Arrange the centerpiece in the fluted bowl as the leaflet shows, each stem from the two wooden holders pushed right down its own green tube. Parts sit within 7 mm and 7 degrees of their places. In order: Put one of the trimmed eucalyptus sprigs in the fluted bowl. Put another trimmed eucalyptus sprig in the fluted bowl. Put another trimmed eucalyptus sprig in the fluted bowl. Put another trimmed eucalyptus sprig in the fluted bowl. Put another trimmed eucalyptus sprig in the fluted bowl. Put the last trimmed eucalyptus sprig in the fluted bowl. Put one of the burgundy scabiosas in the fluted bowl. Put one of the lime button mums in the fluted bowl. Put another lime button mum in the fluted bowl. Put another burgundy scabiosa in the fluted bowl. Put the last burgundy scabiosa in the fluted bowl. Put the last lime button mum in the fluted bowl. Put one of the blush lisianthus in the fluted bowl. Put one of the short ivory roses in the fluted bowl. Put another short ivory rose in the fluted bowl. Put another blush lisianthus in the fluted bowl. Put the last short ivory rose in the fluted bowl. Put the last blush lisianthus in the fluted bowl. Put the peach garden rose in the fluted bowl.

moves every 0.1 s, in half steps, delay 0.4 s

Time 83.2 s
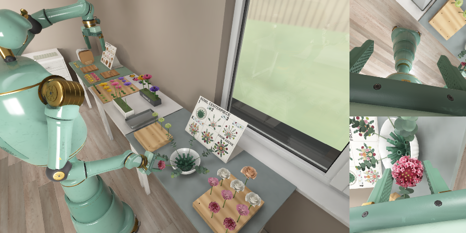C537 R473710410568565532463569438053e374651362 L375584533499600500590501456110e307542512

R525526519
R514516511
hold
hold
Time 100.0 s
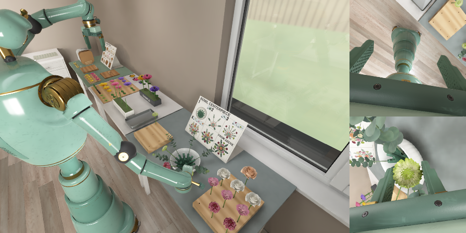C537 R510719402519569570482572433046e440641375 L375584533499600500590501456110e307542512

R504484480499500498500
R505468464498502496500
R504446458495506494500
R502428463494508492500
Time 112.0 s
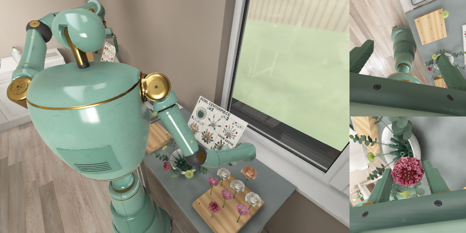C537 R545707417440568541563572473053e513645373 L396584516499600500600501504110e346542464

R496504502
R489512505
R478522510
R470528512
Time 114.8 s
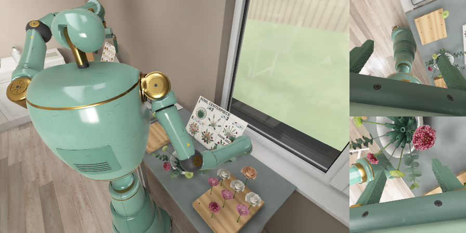C537 R539699408442578524581559506079e508642363 L395584515499600500600501504110e346542464

R494486445509466487500e476482469
R494490445509466487500
R493494444509466487505
R494498445509466487500
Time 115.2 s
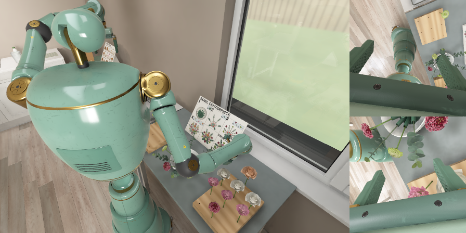C537 R536694397446583515582548531084e503638355 L395584515499600500600501504110e346542464

R495500443509466487500e465496483
R495502443509466487500e463498487
R497504442509466487500e458506496
R497508444509466487500e462506498
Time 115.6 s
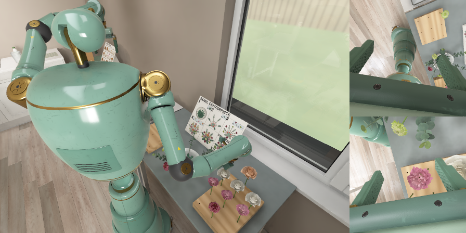C537 R535691385452587508575536555089e497636349 L395584515499600500600501504110e346542464

R497512444509464487500e463508502
R498516441509464487500e464514508
R501520442510466489500e469512508
R501526442510466489500e471514514
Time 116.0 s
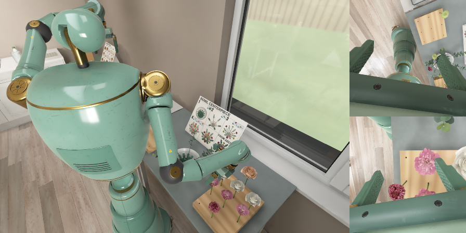C537 R534692372460591503561525575089e488636347 L395584515499600500600501504110e346542464

R501532442507464488500
R500544449507464488500
R500552458508468489500
R500554478505480493500
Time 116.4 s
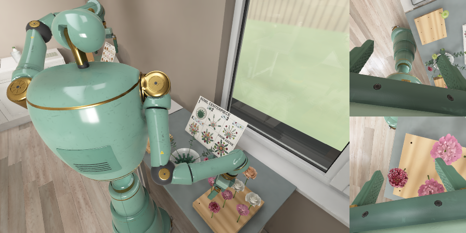C537 R534694362466594500544515588089e481638348 L395584515499600500600501504110e346542464

R501550493501490497500
R502530499
R503510501499500498500
hold
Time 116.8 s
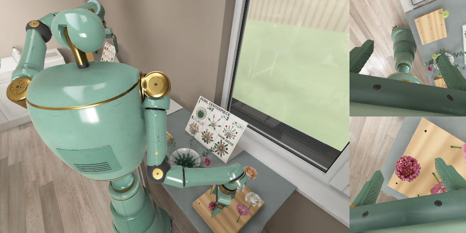C537 R534704349474597499518505598089e476643353 L395584515499600500600501504110e346542464

R498500501
R498500501500500500460
R500500500500500500460
R500500500500500500460
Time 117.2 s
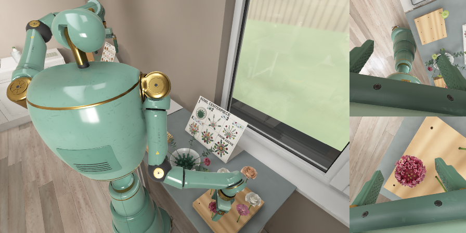C537 R534710348475597499513505599089e477645355 L395584515499600500600501504110e346542464

R500500500500500500460
R500500500500500500490
R500500500500500500490
R500494500500500500490
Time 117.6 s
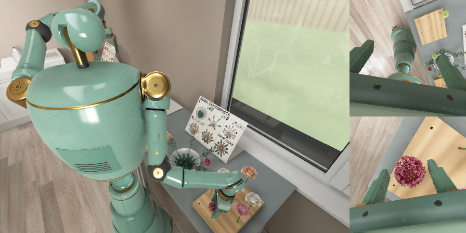C537 R534711348475597499514505599054e477645355 L395584515499600500600501504110e346542464

R500472500e496496495
R500446500e493490486
R497436508
R494436520
R487440546498502501500
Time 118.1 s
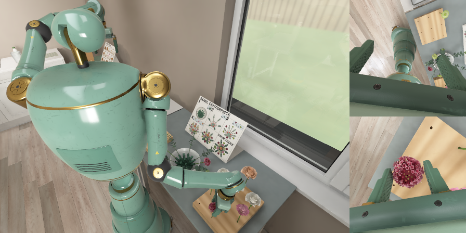C537 R534710348476597499514505599053e477644355 L395584515499600500600501504110e346542464

R481448571496504500500e487482482
R475456587493506499500e493486486
R473464593488508499500e504486485
R472472595486510498500e519486484
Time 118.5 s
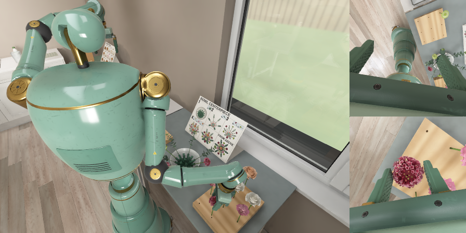C537 R534700349476597498514505599053e474641351 L395584515499600500600501504110e346542464

R474476599484510494500e537486485
R474482599484512494500e558486486
R474486599481512493500e585484493
R473490597481514493500e613482504
